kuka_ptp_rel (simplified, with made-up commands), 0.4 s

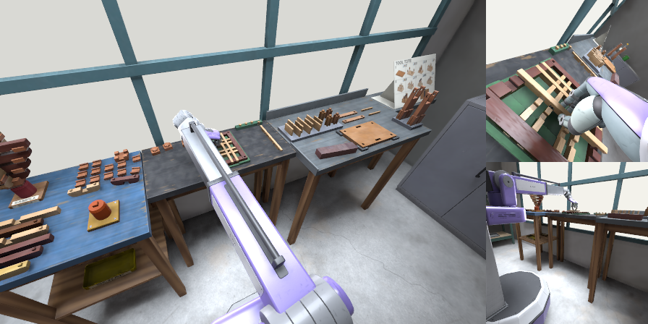R joints -5 95 245 -39 -92 85, 803 -45 862, 0 -3 -100, 14 -99 3, 7, tips 15 37 122, 23 60 122, 6 57 123, -8 29 64, -17 31 57. Torso joints 502. Base. Camera 32 138 1487, 67 -30 -68, -41 -91 0

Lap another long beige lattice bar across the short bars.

PTP_REL {A1 0.00, A2 -0.68, A3 -0.9, A4 0.01, A5 0.53, A6 0.42}
GRIP(0.0)
